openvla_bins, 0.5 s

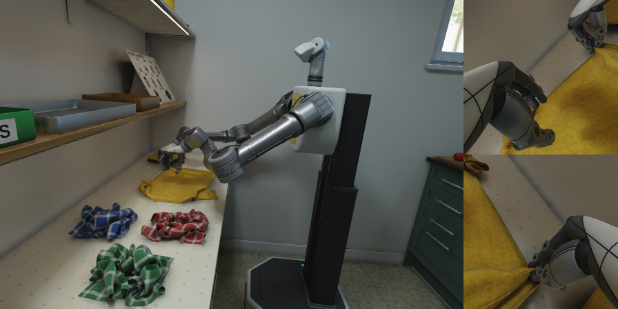R -392 73 1504, -17 95 25, -89 -4 -45, 0, tips 17 42 135, 26 54 136, 5 52 136, -11 52 131. L -296 72 1277, -22 93 30, 91 30 -27, 44, tips 14 -21 134, 25 -80 135, 7 -80 135, -11 -81 131. Base. Camera 1313, 7 -96 -26

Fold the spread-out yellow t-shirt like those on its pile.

128 128 128 128 128 128 1 128 128 128 128 128 128 128 128 128 128 128 128 54 136 108 126 118 122 108 128 128 128 128 128 128 128 128 128 128 128 128 128 128 128
